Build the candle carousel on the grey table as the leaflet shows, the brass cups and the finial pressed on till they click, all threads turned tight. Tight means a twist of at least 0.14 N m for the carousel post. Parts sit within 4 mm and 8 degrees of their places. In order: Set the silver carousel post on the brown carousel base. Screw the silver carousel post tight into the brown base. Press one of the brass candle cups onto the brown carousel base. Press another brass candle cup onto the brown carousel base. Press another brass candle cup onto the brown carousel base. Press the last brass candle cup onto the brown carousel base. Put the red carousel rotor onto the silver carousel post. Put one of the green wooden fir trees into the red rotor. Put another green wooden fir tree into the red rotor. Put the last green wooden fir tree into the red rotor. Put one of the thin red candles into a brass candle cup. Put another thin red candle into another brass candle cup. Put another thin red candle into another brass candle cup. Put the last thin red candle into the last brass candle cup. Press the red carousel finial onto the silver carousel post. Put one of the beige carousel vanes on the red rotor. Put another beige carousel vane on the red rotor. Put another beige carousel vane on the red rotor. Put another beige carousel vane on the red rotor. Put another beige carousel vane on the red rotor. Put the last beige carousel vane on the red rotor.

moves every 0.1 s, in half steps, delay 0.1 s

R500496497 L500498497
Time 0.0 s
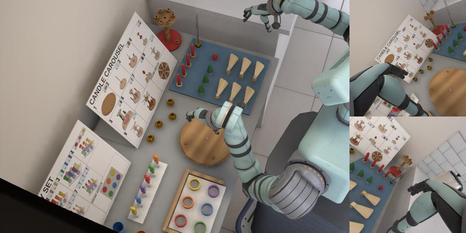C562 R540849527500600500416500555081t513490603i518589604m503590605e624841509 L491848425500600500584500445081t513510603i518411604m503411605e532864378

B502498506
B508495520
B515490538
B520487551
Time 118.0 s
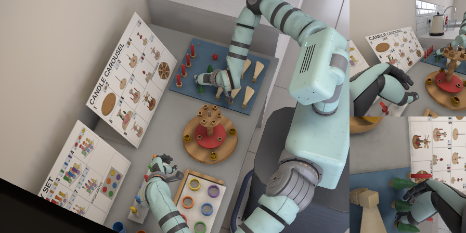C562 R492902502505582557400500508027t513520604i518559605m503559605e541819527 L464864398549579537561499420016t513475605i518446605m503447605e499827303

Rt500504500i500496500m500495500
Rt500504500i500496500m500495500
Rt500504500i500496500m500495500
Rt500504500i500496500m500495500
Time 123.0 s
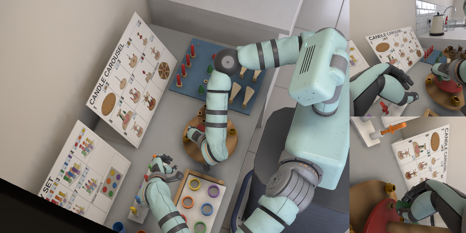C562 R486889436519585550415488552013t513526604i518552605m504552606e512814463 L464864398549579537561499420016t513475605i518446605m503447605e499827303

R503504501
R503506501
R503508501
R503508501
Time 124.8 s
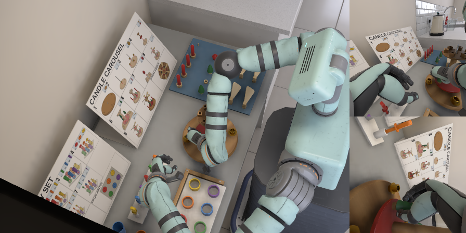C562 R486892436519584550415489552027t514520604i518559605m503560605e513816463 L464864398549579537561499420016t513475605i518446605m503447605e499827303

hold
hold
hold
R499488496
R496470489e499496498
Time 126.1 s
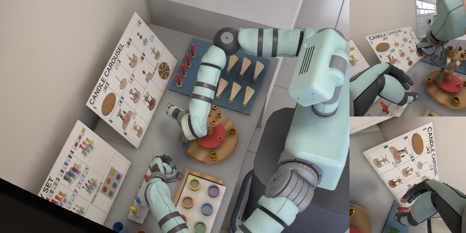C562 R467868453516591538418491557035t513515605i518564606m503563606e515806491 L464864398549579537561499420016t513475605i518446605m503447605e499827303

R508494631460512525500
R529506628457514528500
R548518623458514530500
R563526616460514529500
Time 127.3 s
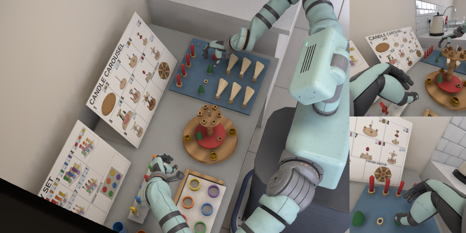C562 R499887515468591473435500576036t513515604i518564606m503563606e586815544 L464864398549579537561499420016t513475605i518446605m503447605e499827303

R510520516
R504506505
hold
hold
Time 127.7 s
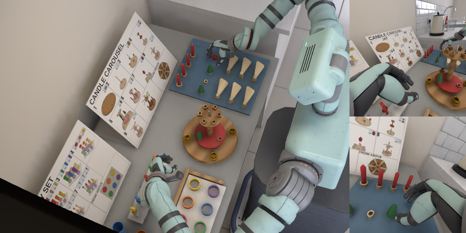C562 R501891518468591473435500576036t513515604i518564606m503563606e587816544 L464864398549579537561499420016t513475605i518446605m503447605e499827303

hold
hold
R501498497498500501500
R501498496
hold
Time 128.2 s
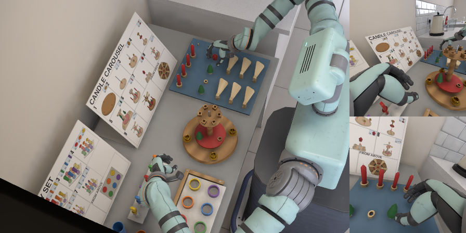C562 R501891518468591472435500576036t513515604i518564606m503563606e587816544 L464864398549579537561499420016t513475605i518446605m503447605e499827303

hold
hold
R495518491
R486538486502502499500e473534495
R485540488
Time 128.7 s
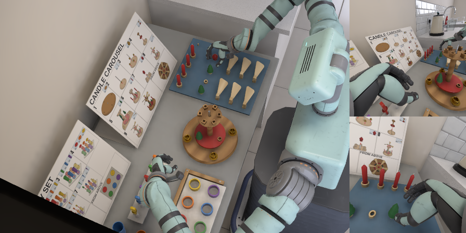C562 R500895516468591472435500576036t513515604i518564606m503563606e584820544 L464864398549579537561499420016t513475605i518446605m503447605e499827303

R488532490t500503500i500496500m500497500
R495518493t500505500i500494500m500494500
R501502496501500502500t500505500i500494500
Rt500505500i500494500m500494500
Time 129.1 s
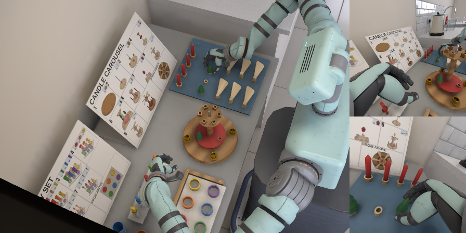C562 R497901515468591473436500577029t513518604i518559606m503559606e582825543 L464864398549579537561499420016t513475605i518446605m503447605e499827303

R502498499t500504500i500494500m500494500
Rt500504500i500494500m500494500
Rt500504500i500494500m500494500
Rt500504500i500493500m500494500
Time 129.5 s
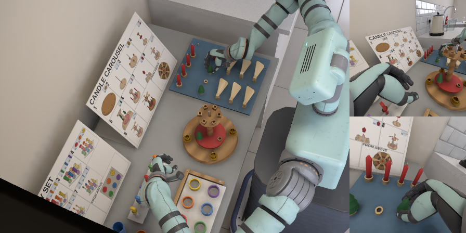C562 R497901515467591473436500577017t513523605i518553606m503553606e581825543 L464864398549579537561499420016t513475605i518446605m503447605e499827303

Rt500503499i499497499m500499499
Rt500508498i499495498m500498498
Rt501513496i499493496m500497497
Rt501513496i499492497
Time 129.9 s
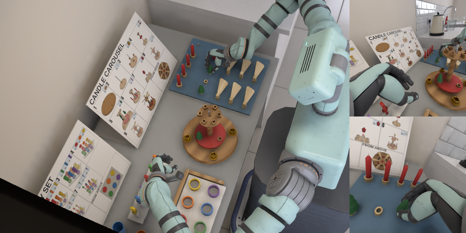C562 R497901515467591473436500577015t513523605i518551606m503551605e582825543 L464864398549579537561499420016t513475605i518446605m503447605e499827303

R502494499t501514496i499491497m501495498
R502478499t500509498i500493498m501495499
R502460495500496500500t500508498
R499442475500488500500i500495498
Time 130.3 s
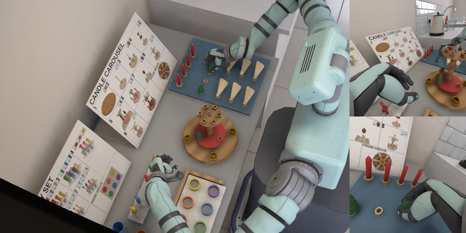C562 R497898515468591473436500576013t513525604i518549605m504551606e582822543 L464864398549579537561499420016t513475605i518446605m503447605e499827303

R496430453500478500500
R495426427500464500500t500510498
R494428406498450501500t501511497i499494499e477460500
R493440392498442501500t501513496i499494498m500494497e465470498
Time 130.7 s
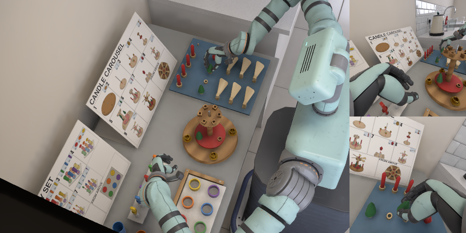C562 R497884502474591467421499561013t513525604i518549605m504551606e580814544 L464864398549579537561499420016t513475605i518446605m503447605e499827303

R495454385498438501500i499493498e456482495
R497470380496438501500e443494489
R498484375496438501500
R501502379497444499500
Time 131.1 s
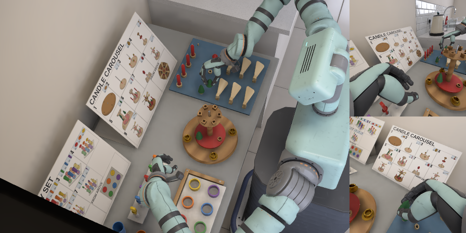C562 R496875476491590458402499520011t514526604i518548605m503552606e568812542 L464864398549579537561499420016t513475605i518446605m503447605e499827303

R503518389497452499500
R503532414498462501500
R504542441498474501500
R506540468498484501500
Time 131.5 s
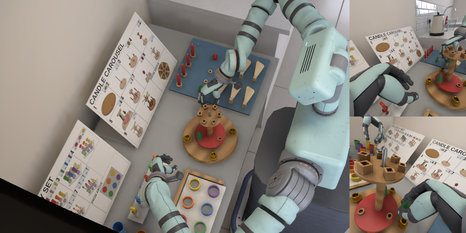C562 R496881455505590457401500488011t514526604i517548605m503552606e555819536 L464864398549579537561499420016t513475605i518446605m503447605e499827303

R504532488
R504518499500498500500t499509497i500497498
Rt499507498i500498499
hold
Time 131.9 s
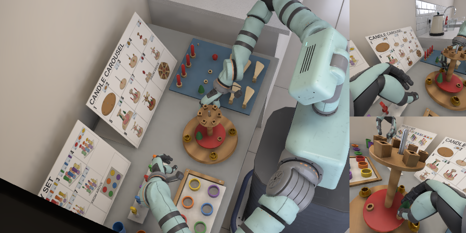C562 R497887452507590457402500482011t513526604i518548605m503552606e554823535 L464864398549579537561499420016t513475605i518446605m503447605e499827303

hold
Rt499508498
hold
R503498501i500497499
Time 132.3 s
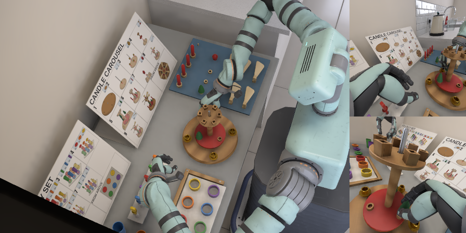C562 R497887452508590457402500482012t513525604i518548605m503552606e554823535 L464864398549579537561499420016t513475605i518446605m503447605e499827303

hold
Rt499509497
hold
Rt499510497
Rm501493497
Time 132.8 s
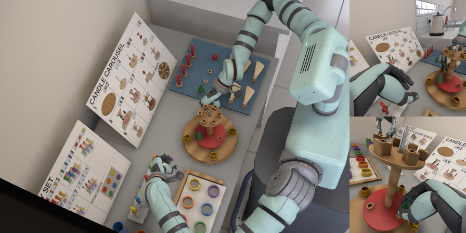C562 R497887452508590457402500482012t513526604i518548605m503552606e554823535 L464864398549579537561499420016t513475605i518446605m503447605e499827303

R501498497498500494500i499497499
R499498496496500489500
R497496497497500486500t499511497i500496499m500492497
R497496497497500486500e473470490
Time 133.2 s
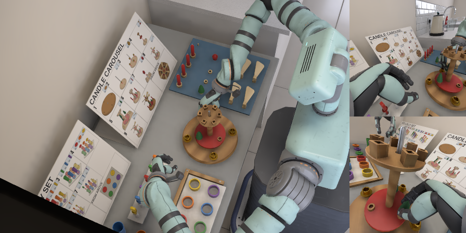C562 R496887452513588455402505482012t513526604i517548605m504552606e552821534 L464864398549579537561499420016t513475605i518446605m503447605e499827303

hold
hold
hold
hold
R504498501
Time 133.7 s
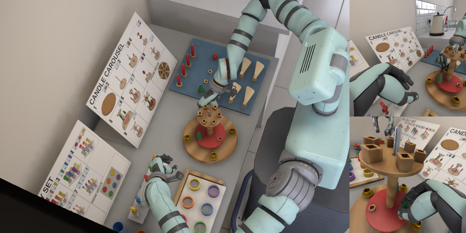C562 R496887452517587454402510482011t513526604i518547605m503552606e549818533 L464864398549579537561499420016t513475605i518446605m503447605e499827303

R504500501
R504502501
R502504499
R502506499
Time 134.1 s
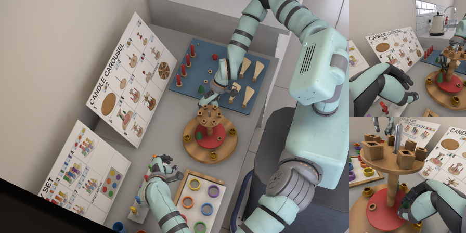C562 R496888451517587454402510482011t513526604i518547605m503552606e549818533 L464864398549579537561499420016t513475605i518446605m503447605e499827303

R503508501
R503508501
R502508499i499497499m501491496
R502504499
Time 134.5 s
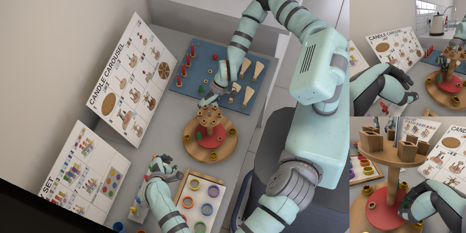C562 R496890451517587454402510482011t513526604i518547605m503552606e549820533 L464864398549579537561499420016t513475605i518446605m503447605e499827303

hold
hold
Rt500506498i500498499m500495498
Rt500501500i501500500m499500500
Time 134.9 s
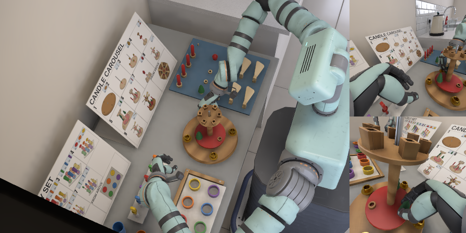C562 R496890451517587454402510482012t513525604i518547605m504552606e549820533 L464864398549579537561499420016t513475605i518446605m503447605e499827303

Rt500499500i500501500m500501500
Rt500499500i500502500m500502500
Rt500498500i499503500m501502500
Rt500497500i500503500m500503500
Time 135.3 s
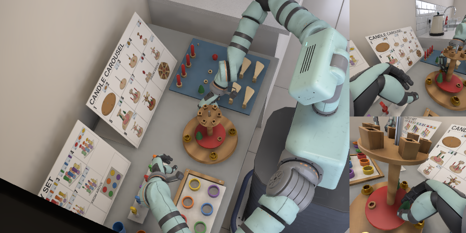C562 R496890452517587454402510482016t513523604i518550605m503554606e549820533 L464864398549579537561499420016t513475605i518446605m503447605e499827303

Rt500491500i500512500m500509499
Rt500493500
Rt500496500i500509500
Rm500502500
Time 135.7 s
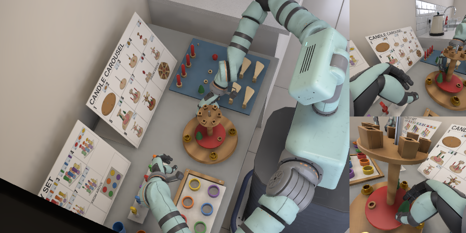C562 R496891452517587454402510482032t513517604i518560605m503562605e549821533 L464864398549579537561499420016t513475605i518446605m503447605e499827303

hold
hold
R501488508504500501500
R497470520510500503500
R490462538526498508500t500499500i500501500m500501500
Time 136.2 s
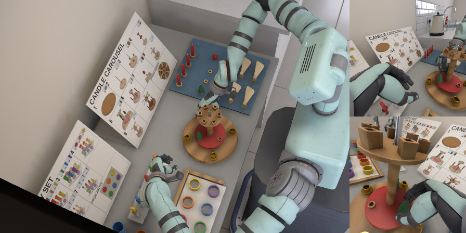C562 R496889453516588456402510483034t513516604i518562605m503563605e549817533 L464864398549579537561499420016t513475605i518446605m503447605e499827303

R484468561547498513500
R482484574566498517500
R481506579578496521500e471476485
R483520578576496522500
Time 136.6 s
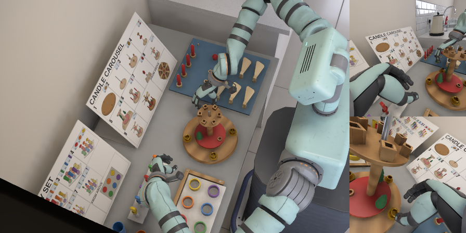C562 R492885468507600493401505484035t513516604i518563605m503564605e546809532 L464864398549579537561499420016t513475605i518446605m503447605e499827303

R490528572568496518500
R496528559552498513500
R499524545534498511500
R502516529519498506500
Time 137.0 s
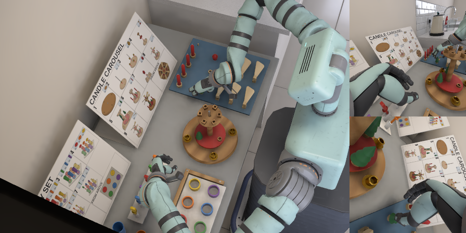C562 R489891484494593536401501483035t513515604i518563605m503564605e544813530 L464864398549579537561499420016t513475605i518446605m503447605e499827303

R502504512509500501500
hold
R502498499
hold
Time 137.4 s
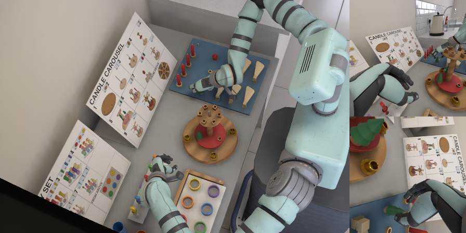C562 R489892486493591542402500482035t513515604i518563605m503564605e543814530 L464864398549579537561499420016t513475605i518446605m503447605e499827303

R502510506
R501530515
R499540520e504520501
R499538520e501518497
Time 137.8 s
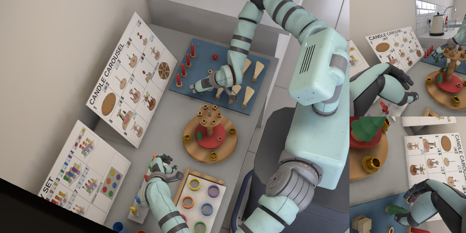C562 R489897488493590542402501483036t513515604i518563605m503564605e544817530 L464864398549579537561499420016t513475605i518446605m503447605e499827303

R501526515t500505500i500496500m500495500e502514499
R502510506e502508499
Ri500496500m500495500e500502500
Rt500503500i500496500m500495500
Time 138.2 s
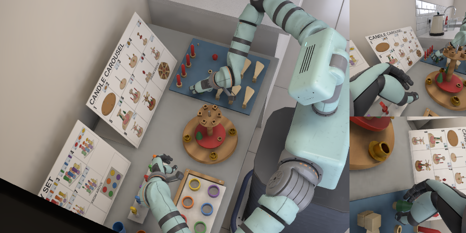C562 R488902491493590542402500483028t513519604i518560605m503560605e544819530 L464864398549579537561499420016t513475605i518446605m503447605e499827303

Rt500503500m500495500
Rt500503500i500496500m500495500
Rt500503500i500496500m500495500
Rt500504500m500495500
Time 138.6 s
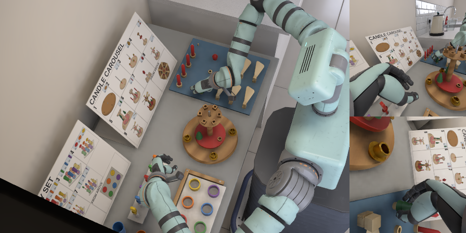C562 R488902491493591542402500483020t513522604i518555605m503554605e544819530 L464864398549579537561499420016t513475605i518446605m503447605e499827303

Rt500499500i500496500m500499500
Ri500496500
Ri500498500m500501499
Rt500506499m500497499
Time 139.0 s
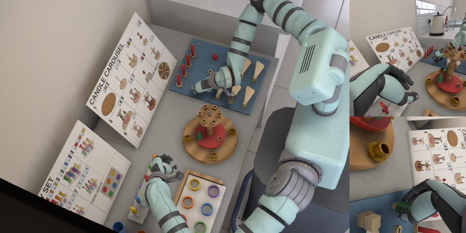C562 R488902491493591542402500483018t513521604i518552605m503553606e544819530 L464864398549579537561499420016t513475605i518446605m503447605e499827303

Rt500511498i499496499m500495499
Rt500508498i499497498m500496499
R503488501t500507498i500495498m500496498
R504468501t500507498i500495498m501495498
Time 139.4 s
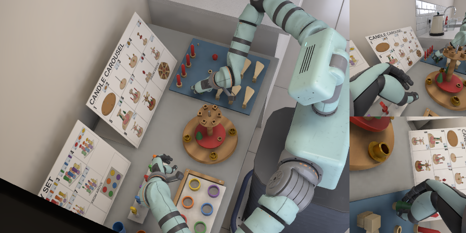C562 R488902491493591542402500483015t513525604i517552605m503552606e545818530 L464864398549579537561499420016t513475605i518446605m503447605e499827303

R514458491501498502500
R531462474501496502500t500508498
R552472450499492503500m500495498e500500500
R571480426499488504500t500510498i500495499e490520489
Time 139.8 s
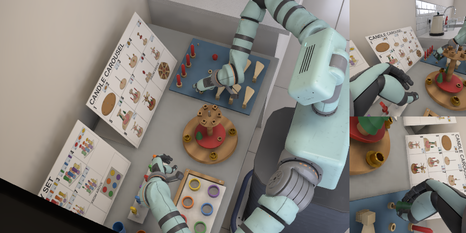C562 R491895488492590542402500481014t513525604i518551604m504552605e546815532 L464864398549579537561499420016t513475605i518446605m503447605e499827303

R579486406500484506500t500511497m500494497e479542476
R576488392500480506500m500494498e469562462
R566486383500480506500e459574445
R551480376500480506500e450578426
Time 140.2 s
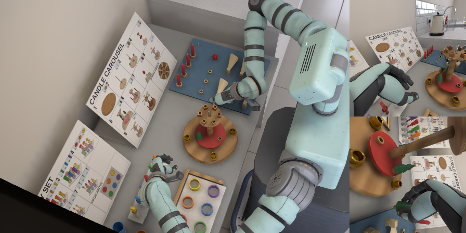C562 R508891465481590540406495468013t513525604i518551605m503552605e539828523 L464864398549579537561499420016t513475605i518446605m503447605e499827303

R527474380498480507500e451566416
R498472393498484507500e453542417
R477478417499488504500e459516432
R466486446e467492456
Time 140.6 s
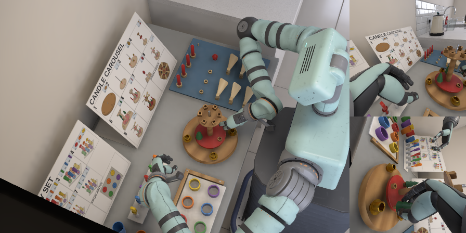C562 R511886440472589536411490456013t514525604i518551605m503552606e529838506 L464864398549579537561499420016t513475605i518446605m503447605e499827303

R471500472498496501500
R483512489
R496514499
R503506501
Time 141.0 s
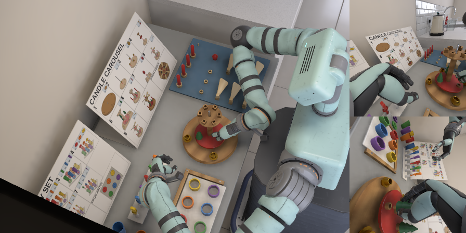C562 R505887434471589535412490454013t514525604i518551605m503552606e527837503 L464864398549579537561499420016t513475605i518446605m503447605e499827303

R503500501
hold
hold
R503498501t499510497m501493497
R500500500496500499500
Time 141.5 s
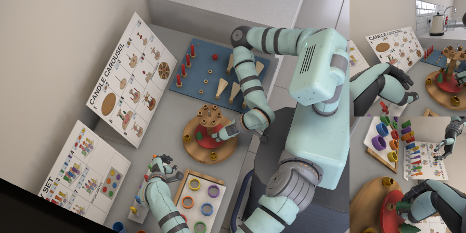C562 R505888434471589535412490453013t514525604i518551605m503552606e527837503 L464864398549579537561499420016t513475605i518446605m503447605e499827303

R500502500495500498500
R501502502
hold
R503502501
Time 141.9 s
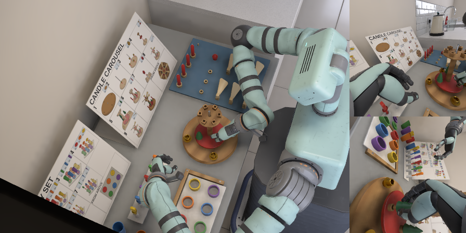C562 R505889434472590533412490454013t513525604i518551605m503552606e527837503 L464864398549579537561499420016t513475605i518446605m503447605e499827303

R503504501
R503506501
R503508501
R503508501
